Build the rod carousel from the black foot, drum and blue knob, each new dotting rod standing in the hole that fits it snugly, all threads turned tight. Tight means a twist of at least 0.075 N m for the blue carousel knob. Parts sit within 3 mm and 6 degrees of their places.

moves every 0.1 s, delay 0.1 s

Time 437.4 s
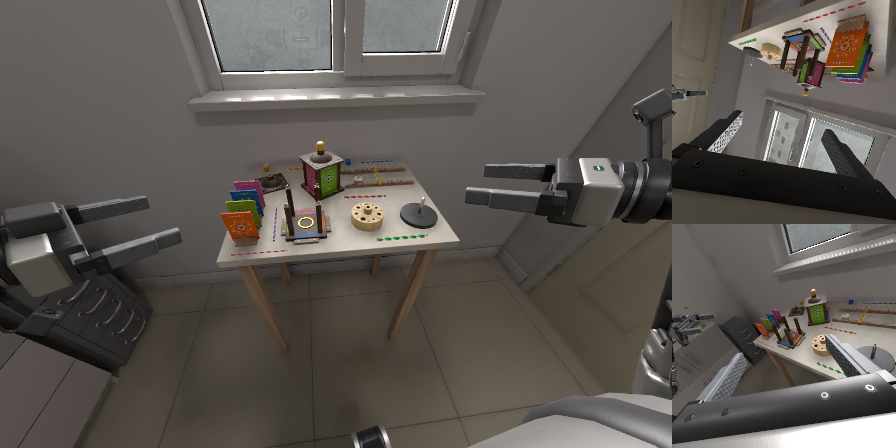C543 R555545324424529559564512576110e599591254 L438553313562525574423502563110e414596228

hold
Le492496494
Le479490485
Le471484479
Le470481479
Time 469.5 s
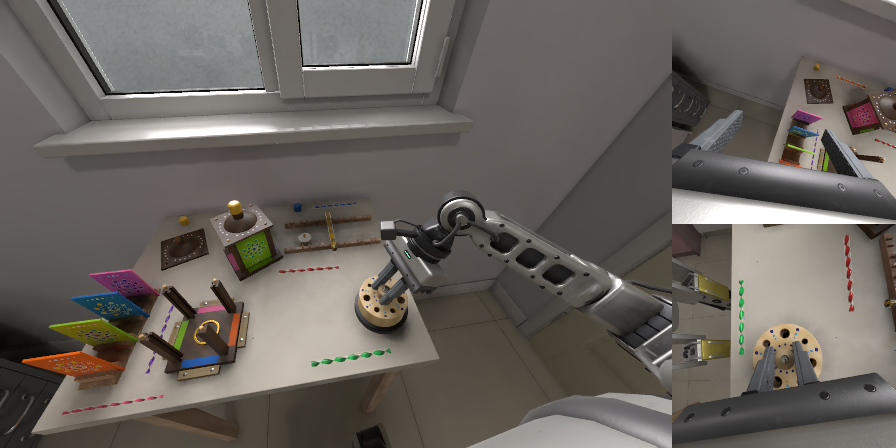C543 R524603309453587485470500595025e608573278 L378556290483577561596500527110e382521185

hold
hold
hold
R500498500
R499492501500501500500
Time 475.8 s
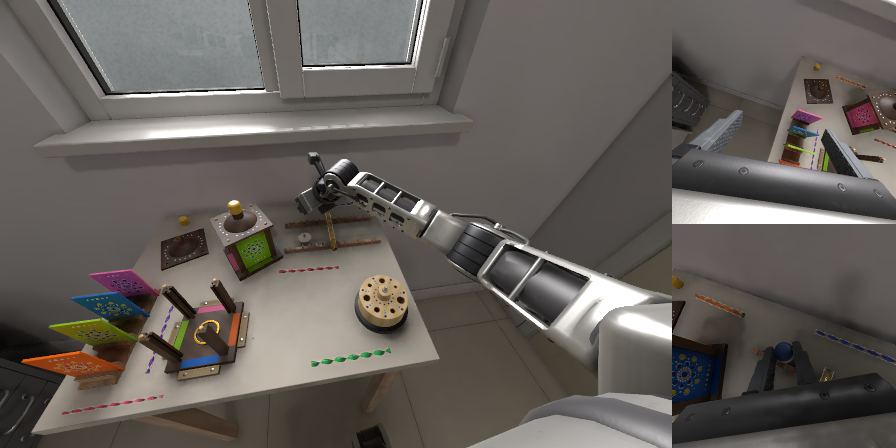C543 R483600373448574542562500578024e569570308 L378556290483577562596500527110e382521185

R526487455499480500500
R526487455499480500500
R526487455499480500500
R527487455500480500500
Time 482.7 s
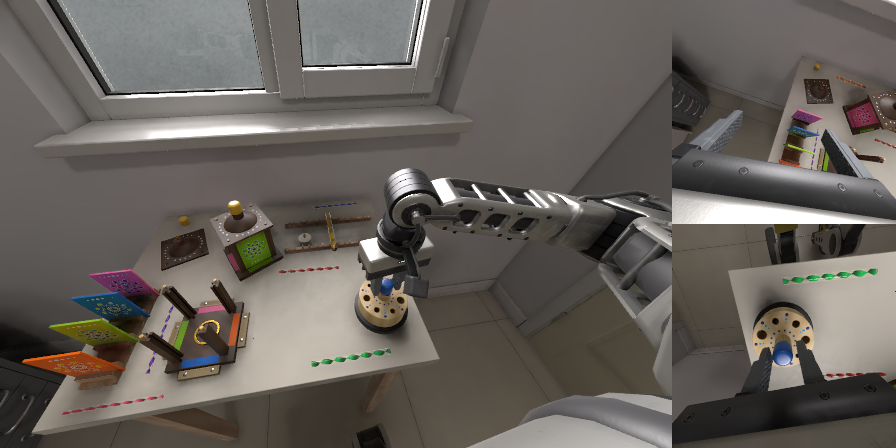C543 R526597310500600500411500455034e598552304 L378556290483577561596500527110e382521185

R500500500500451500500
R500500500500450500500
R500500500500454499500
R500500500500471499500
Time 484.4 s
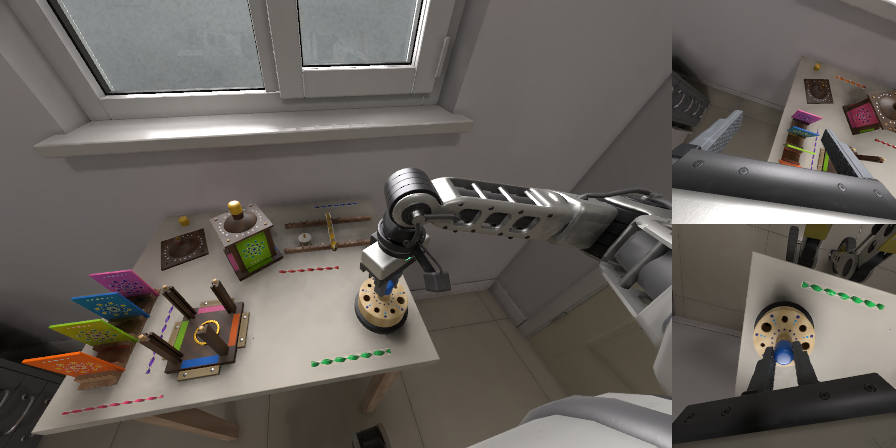C543 R527597310501600500409501458025e597552304 L378556290483577561596500527110e382521184

R499500499500558501500
R499500499500558501500
R499500499500557500500e499503500
R499500499500557500500
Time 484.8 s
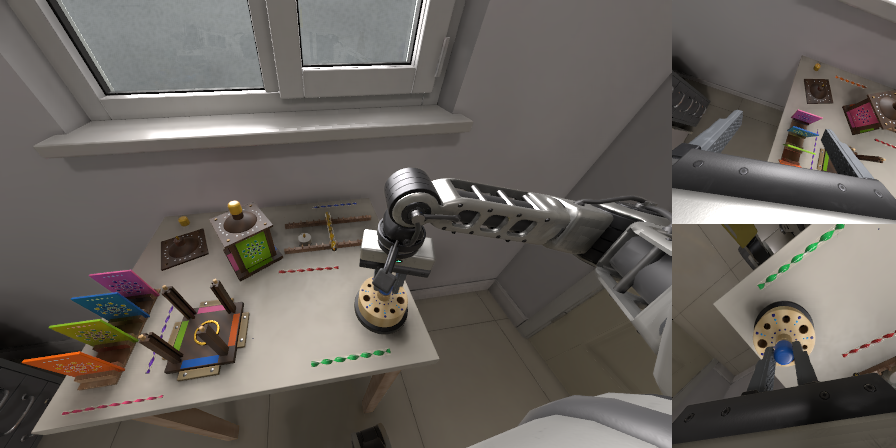C543 R527597310501600500408500540025e597554303 L378556290483577561596500527110e382521185

R499500499500557501500
R498500499500557501500
R498500499500558500500
R498500499500558500500
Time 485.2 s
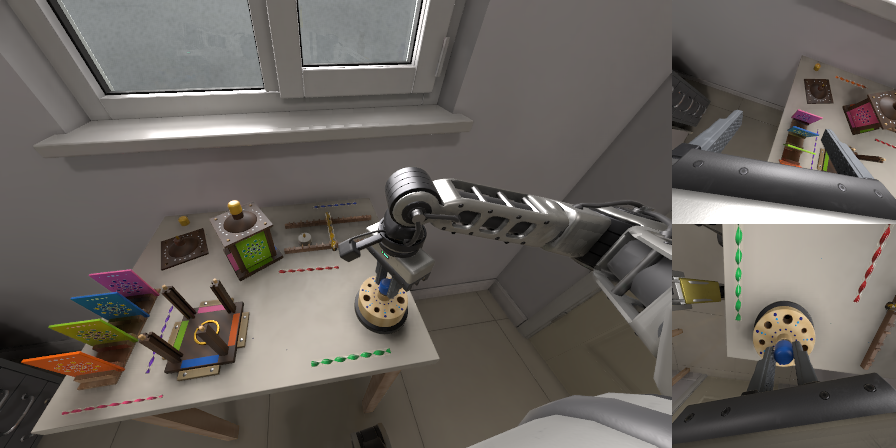C543 R527597310501600500467500595025e597556303 L378555290483577561596500527110e382521185

R498500499500557501500e501498500
R498500499500557501500
R498500500500557501500
R498500500500557500500e500502500
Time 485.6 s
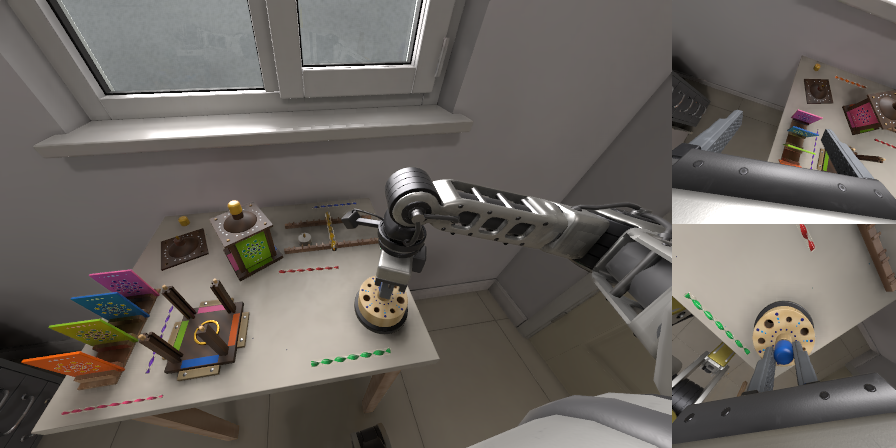C543 R527597310500600500548500588025e597557302 L378555290483577561596500527110e382521185

R498500500501558500500e502495502
R498500500501558500500
R498500500500557500500
R499500500500557501500
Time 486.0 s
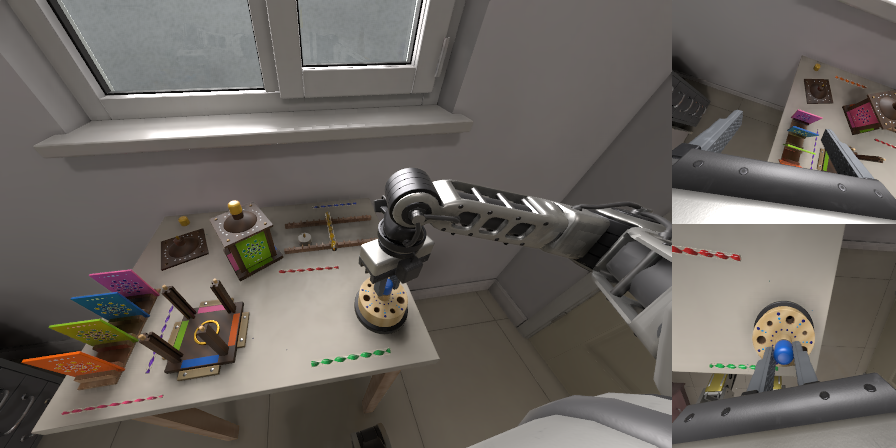C543 R527597310500600500597500523025e597557302 L378556290483577561596500527110e382521185

R499500500501557500500e502497501
R499500500500558500500
R499500500500557500500e500499501
R499500500500557500500
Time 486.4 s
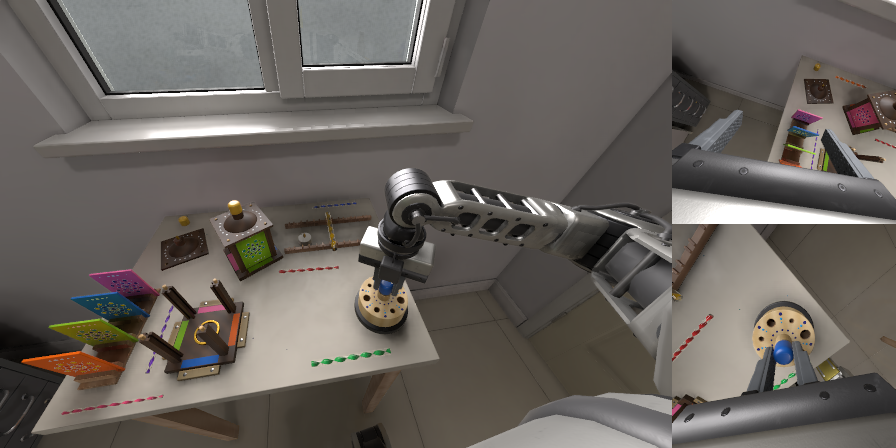C543 R527597310500600500582500443025e597557302 L378556290483577561596500527110e382521185

R499500500500557500500
R499500500500553500500
R500500500500534500500
hold
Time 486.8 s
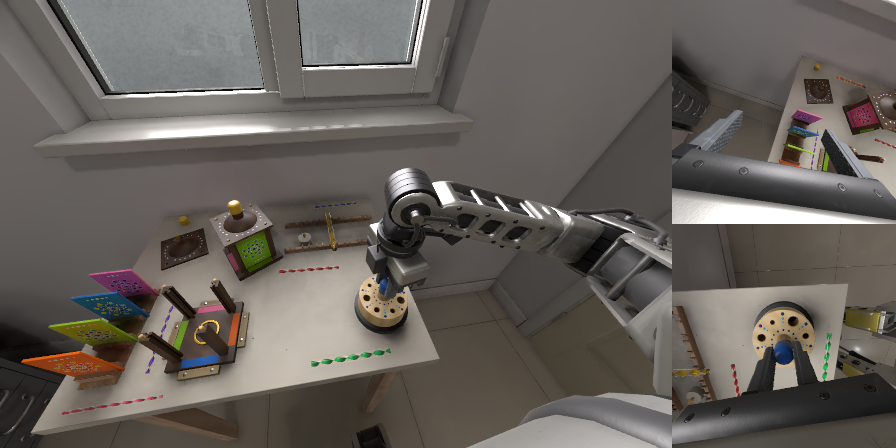C543 R526597310500600500519500402025e596559302 L378555290483577561596500527110e382521185

hold
hold
R500500500500500500510
R500500500500500500509
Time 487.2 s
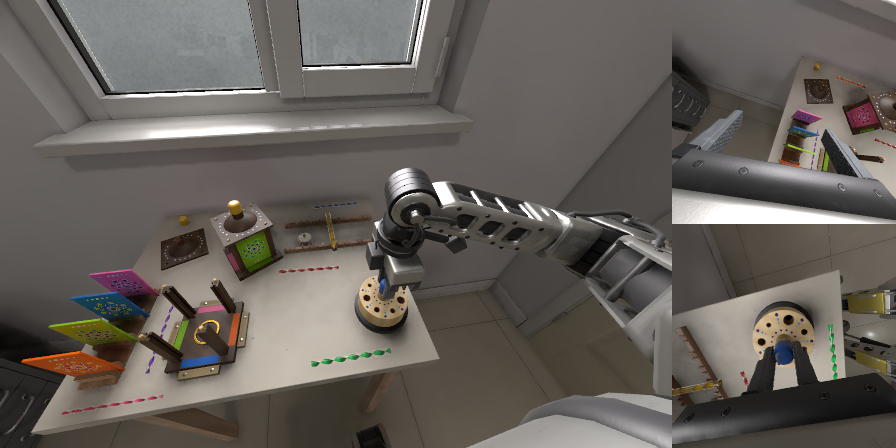C543 R526597310500600500514500401033e596559302 L378556290483577561596500527110e382521185

hold
hold
R500500500500488500500
R500500500500465500500
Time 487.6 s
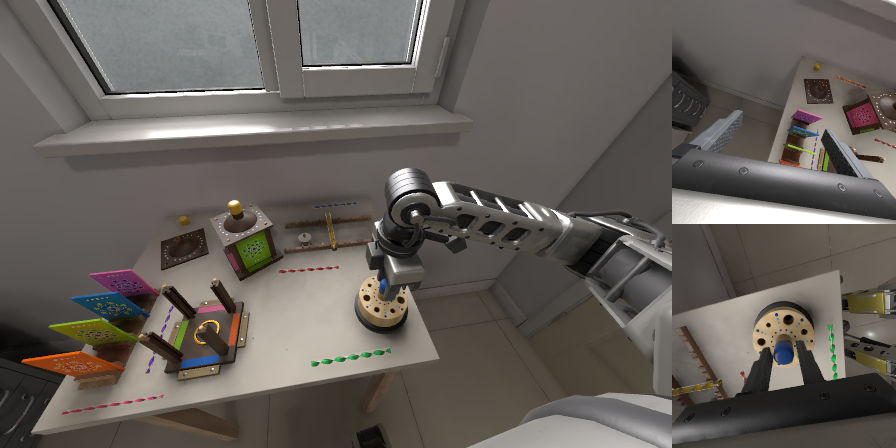C543 R526597310500600500527500404034e596559302 L378556290483577561596500527110e382521185

R500500500500449500500
R500500500500444500500
R500500500500443500500
R500500500500443500500
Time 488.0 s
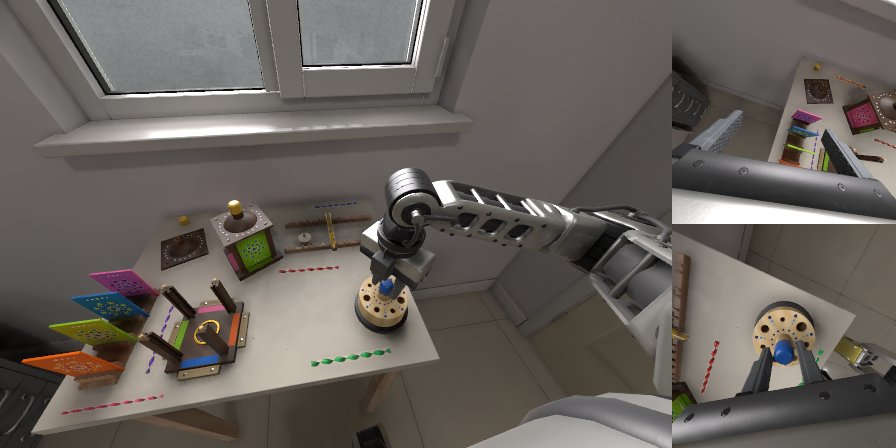C543 R526597310500600500584500445034e597556303 L378556290483577561596500527110e382521185

R500499500500443500500
R500500500500443500500
R500500500500444500500
R500500500500444500500
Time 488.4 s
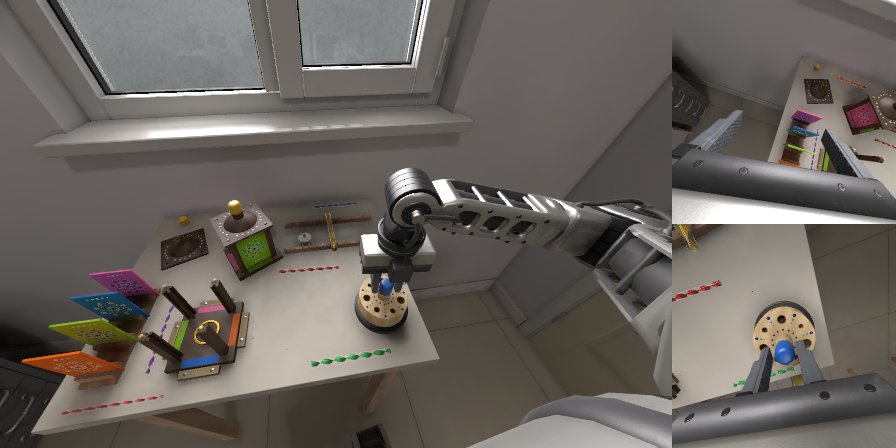C543 R526597310500600500597500525034e597554303 L378556290483577561596500527110e382521185

R500500500500443500500
R500500500500443500500e502491502
R500500500500443500500
R500500500500443500500
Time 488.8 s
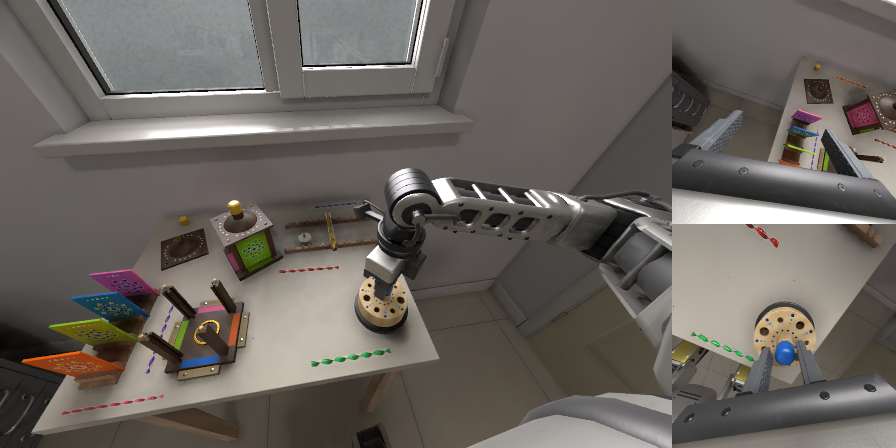C543 R526598310500600500546500589034e598551304 L378556290483577562596500527110e382521185

R500500500499443500500
R500500500500443500500
R500500500500443500500
R500500500500443500500
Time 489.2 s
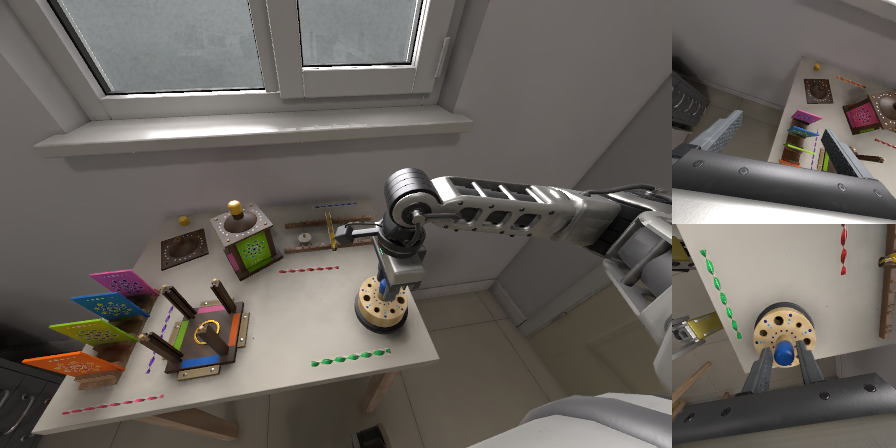C543 R526598310500600500465500594034e598549304 L378556290483577561596500527110e382521185

R500500500500444500500
R500500500500444500500
R500500500500443500500
R500500500500443500500
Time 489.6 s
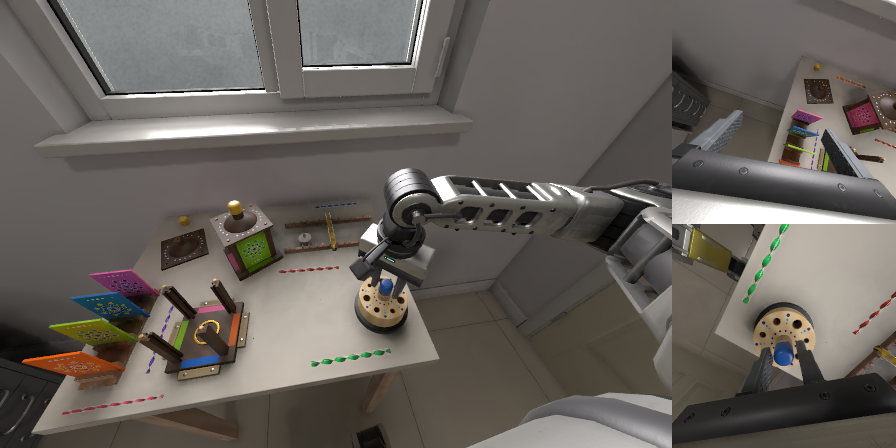C543 R526598310500600500407500538034e598548305 L378556290483577561596500527110e382521185

R500500500500443500500
R500500500500443500500
R500500500500443500500e500492502
R500500500500443500500
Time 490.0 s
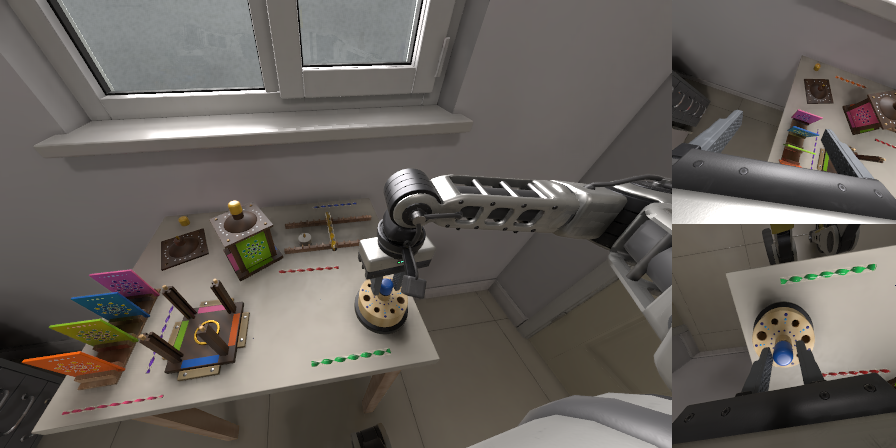C543 R526597310500600500410500456034e598545305 L378556290483577561596500527110e382521185

R500500500500443499500
R500500500500444500500
R500500500500456500500
R500500500500478500500
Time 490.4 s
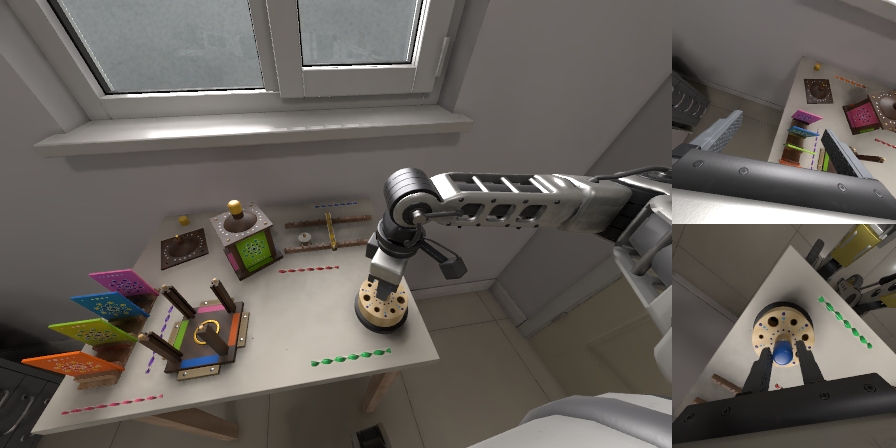C543 R526597310500600500466500406034e599544306 L378555290483577561596500527110e382521185

hold
hold
R500499500500500500489
hold
hold
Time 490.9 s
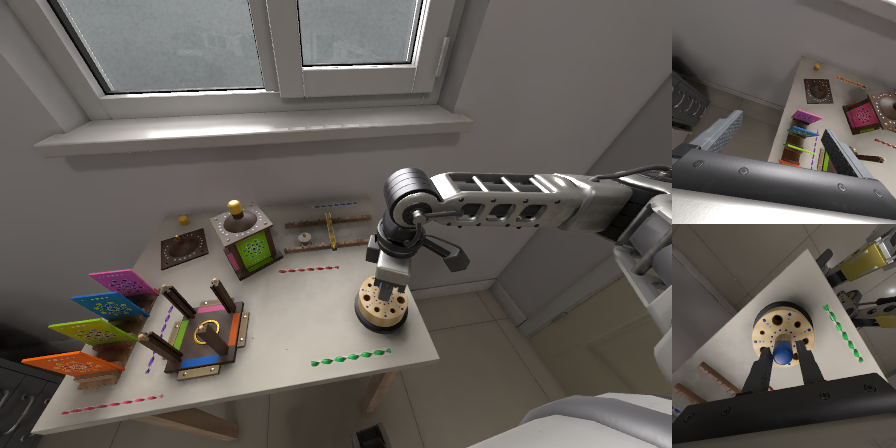C543 R526597310500600500471500404025e598544306 L378555290483577561596500527110e382521185

R500500499500500500496
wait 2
R500500499500513500500
R500500499500535500500
R500500499500551500500
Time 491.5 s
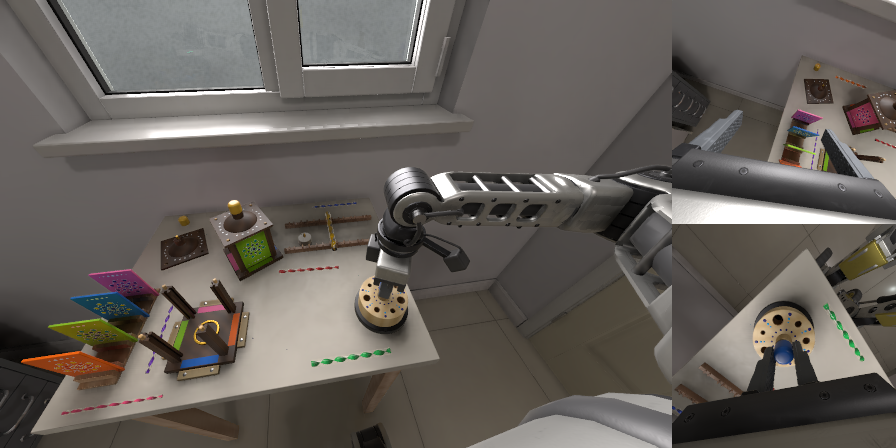C543 R526597310500600500458500409024e598544306 L378555290483577561596500527110e382521185

R500500499500556500500
R500500499500557500500
R500500499500558500500
R499500499500558500500e499502500
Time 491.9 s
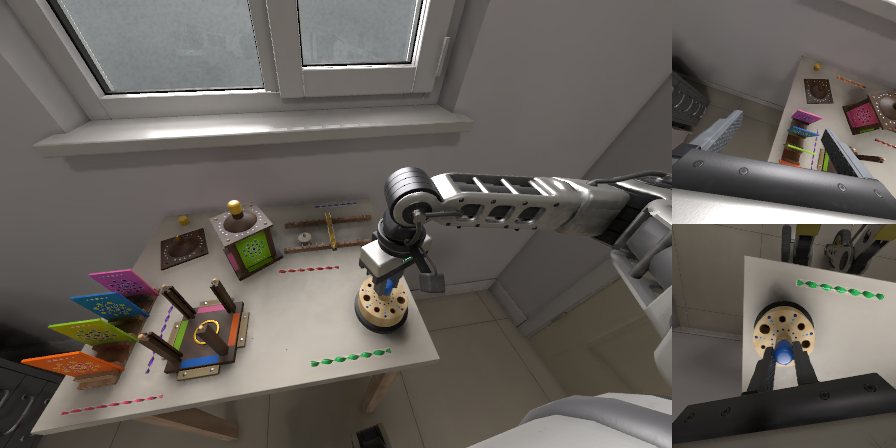C543 R527597310500600500405500468024e598546305 L378555290483577561596500527110e382521185

R499500499500557500500
R499500499500557500500
R499500499500558500500
R499500499500558501500
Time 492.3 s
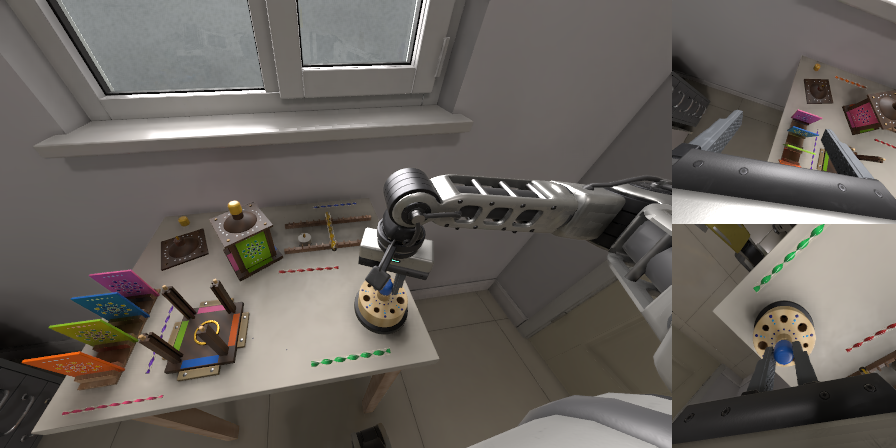C543 R527598310501600500413501549024e598548305 L378556290483577561596500527110e382521185

R498500499500557501500
R498500499500557500500
R498500499500557501500
R498500499500558501500e500502499
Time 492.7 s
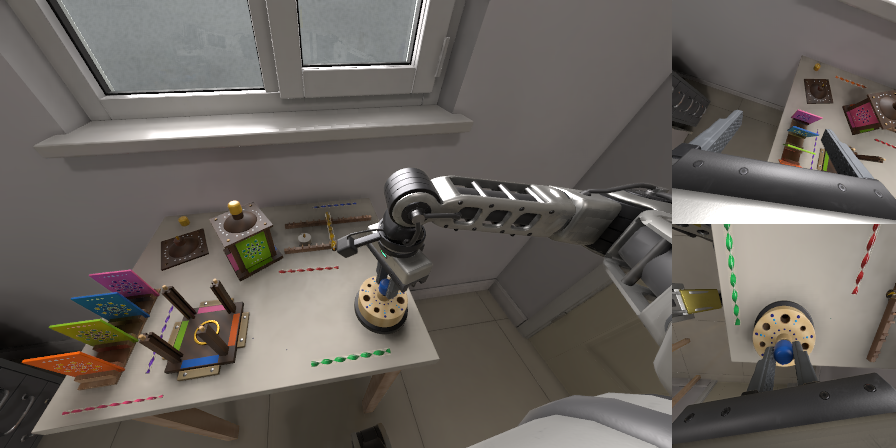C543 R527598310501600500477501597024e598550304 L378556290483577561596500527110e382521185

R498500499500558500500
R498500500500557500500
R498500500501557501500
R498500500501558501500
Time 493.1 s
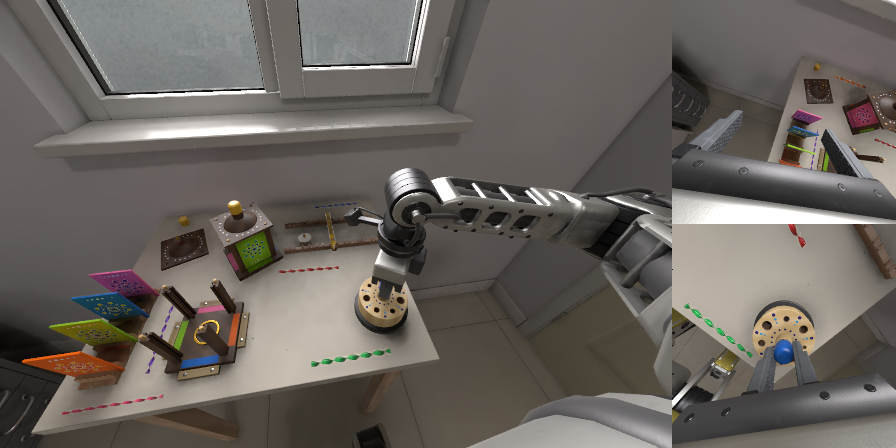C543 R527598310500600499557500582024e598552304 L378556290483577561596500527110e382521185

R498500500500558500500
R498500500500557500500
R498500501500557500500
R499500501500557500500
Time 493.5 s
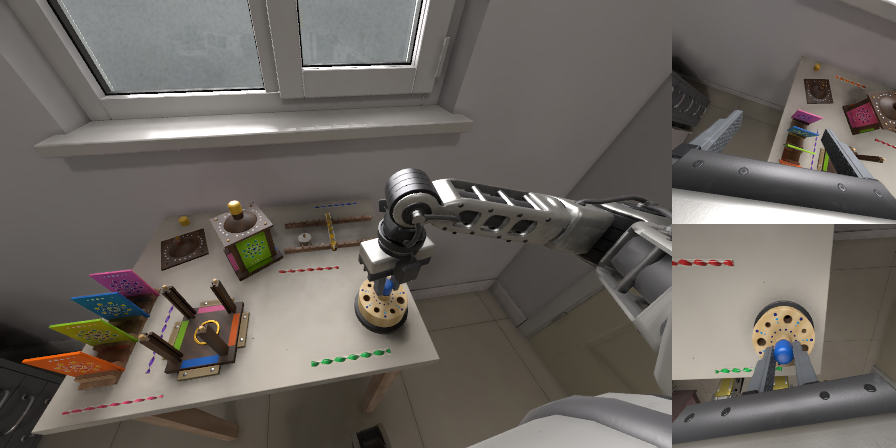C543 R527598310500600500599500513024e597555303 L378556290483577561596500527110e382521185

R499500501501558500500
R499500501501558500500e499504499
R499500501500558500500
R499500501500557500500
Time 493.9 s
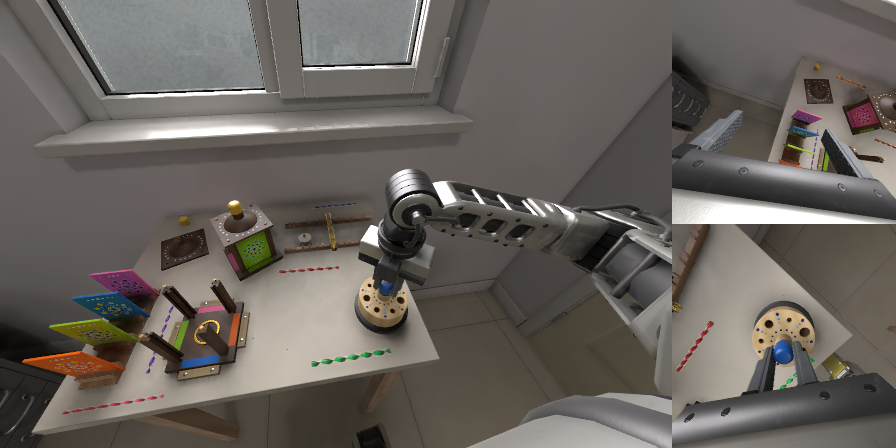C543 R526598310500600500576500435024e597557302 L378556290483577562596500527110e382521185

R500500500500557500500
R500500500500544500500
R500500500500522500500
hold
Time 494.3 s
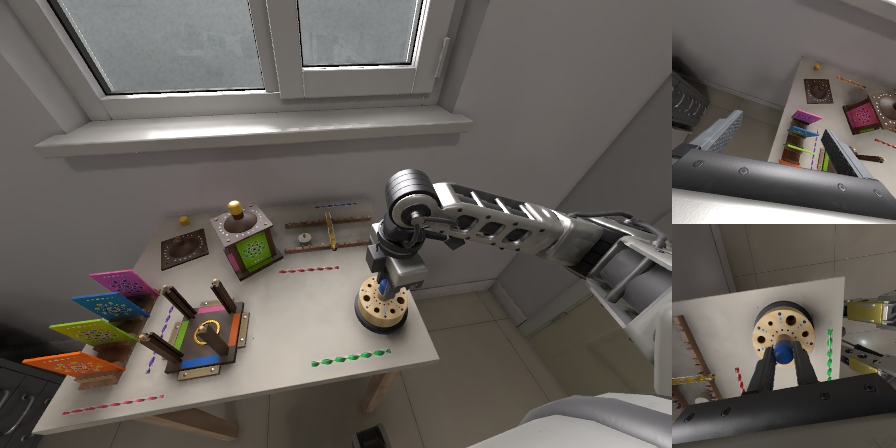C543 R526598310500600500516500401024e596560301 L378556290483577561596500527110e382521185

hold
R500500500500500500510
R500500500500500500509
hold
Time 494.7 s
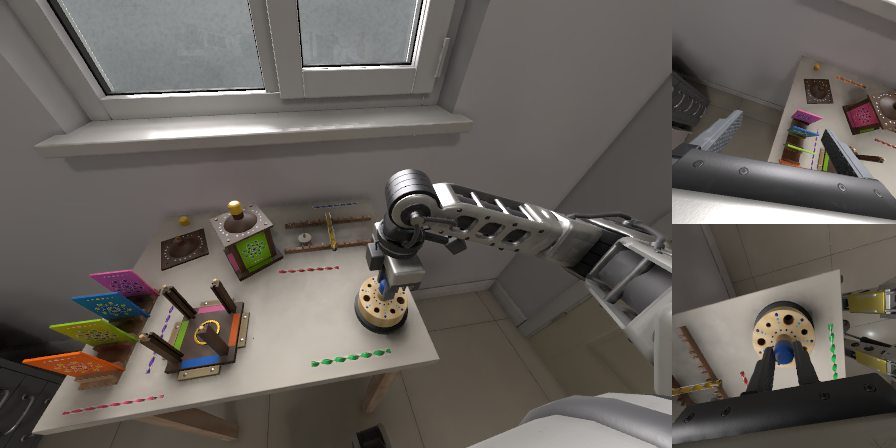C543 R526598310500600500514500401033e596560301 L378556290483577561596500527110e382521185

hold
R500500500500496500500
R500500500500477500500
R500500500500456500500
